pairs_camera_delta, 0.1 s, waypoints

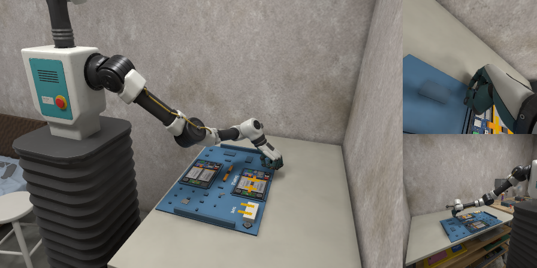R 317 163 1275, 0 92 40, 91 17 -39, 1, tips 17 34 106, 18 57 108, 7 44 68, -10 41 61, -22 40 55. Base. Camera 682, 0 -91 -40

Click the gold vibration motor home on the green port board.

position x=+0 y=-21 z=-9 rotation rx=+0.1 ry=+0.0 rz=+0.0 grip=+1 thumb thumb_x=+1 thumb_y=+6 thumb_z=-3 index index_x=+2 index_y=-6 index_z=-4 middle middle_x=+0 middle_y=+1 middle_z=-1 ring ring_x=-1 ring_y=+1 ring_z=-2 little little_x=+0 little_y=+1 little_z=-2 | base forward=+1 left=+0 turn_left=+0.0
